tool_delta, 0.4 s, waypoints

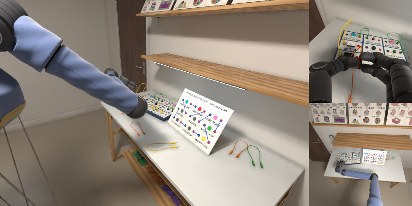R -176 485 1328, 58 63 52, 73 -11 -67, 2, tips 0 -14 159, 15 10 160, -15 11 160. Base. Camera 691, 1 42 91, 100 -1 0

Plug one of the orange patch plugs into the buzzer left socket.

R536528648499505479498t500505498i500497499m500497498
